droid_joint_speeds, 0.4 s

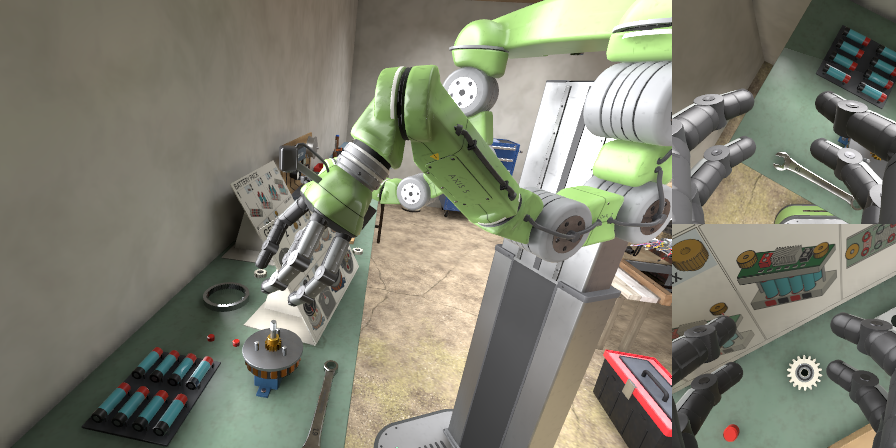R joints 57 -14 52 59 161 74 -113, 386 -647 103, 33 -45 -83, -81 -58 -1, 61, tips 18 -39 146, 18 39 147, -18 39 147, -18 -39 147. L joints 0 -13 84 57 143 114 -128, 620 197 347, 57 0 -82, 0 -100 0, 39, tips 19 28 146, 18 -28 147, -18 -28 147, -18 28 146. Torso joints 814. Base. Camera 690 565 564, -32 -87 -36, -94 32 8

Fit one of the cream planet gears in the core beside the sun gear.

[0.06, 0.11, -0.27, -0.14, 0.09, -0.35, 0.16, 0.51, 0.000, 0.000, 0.000, 0.000, 0.000, 0.000, 0.000, 0.000, 0.000, 0.000, 0.000, 0.000, 0.00, 0.00, 0.00, 0.00, 0.00, 0.00, 0.00, 0.69, 0.000, 0.000, 0.000, 0.000, 0.000, 0.000, 0.000, 0.000, 0.000, 0.000, 0.000, 0.000, 0.000, 0.000, 0.000, 0.000]
